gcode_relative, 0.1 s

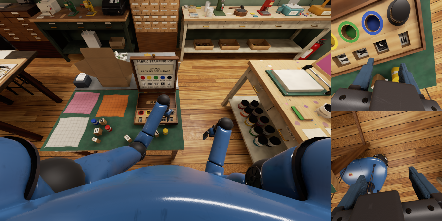R 361 -331 872, 0 0 -100, 0 -100 0, 94. L 503 11 902, 1 0 -100, -49 -87 0, 55. Base. Head 0 58. Camera 99 0 1657, 53 0 -85, 0 -100 0

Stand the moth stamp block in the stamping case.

T2 G91 G1 X-10.4 Y7.3 Z-0.9 A-0.1 B0.0 C-3.8 S59.0
